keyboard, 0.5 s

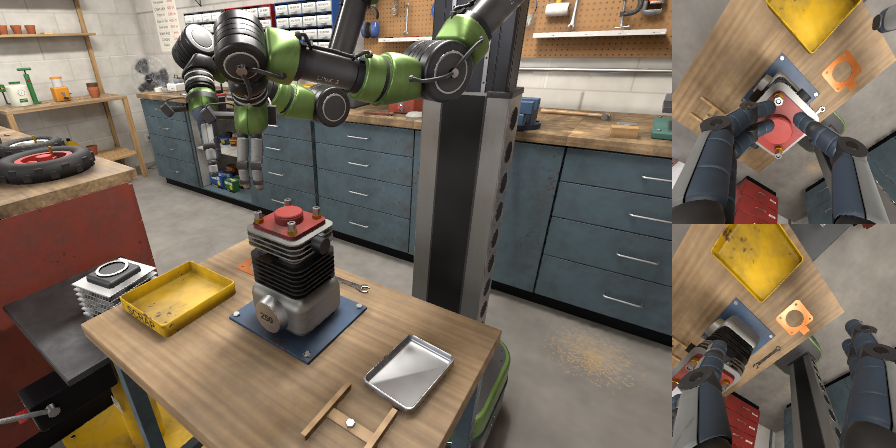R -282 238 834, 0 100 0, -28 0 96, 126, tips 0 -75 146, 12 74 147, -12 74 147. L -160 233 684, -9 100 0, -3 0 100, 19, tips 0 19 145, 12 -18 147, -12 -18 146. Base. Camera 549, -2 44 90, 100 4 0

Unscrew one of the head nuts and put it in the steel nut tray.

L> f35 s3 q1 j2
